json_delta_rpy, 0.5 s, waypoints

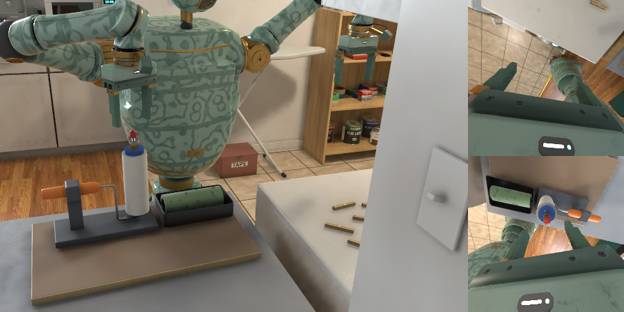R 439 -297 289, 0 -1 -100, 30 -95 1, 71. L 411 390 305, 0 0 -100, 0 -100 0, 110. Base. Camera 1393 -608 635, -78 48 -40, 51 86 4

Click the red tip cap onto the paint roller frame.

{"right": {"position": {"x": -57.4, "y": 8.5, "z": 48.5}, "rotation": {"roll": 0.0, "pitch": 0.1, "yaw": 0.0}, "grip": 1.00}, "left": {"position": {"x": -0.4, "y": -0.2, "z": 0.1}}, "base": {"forward": 0.0, "left": 0.1, "turn_left": 0.0}}
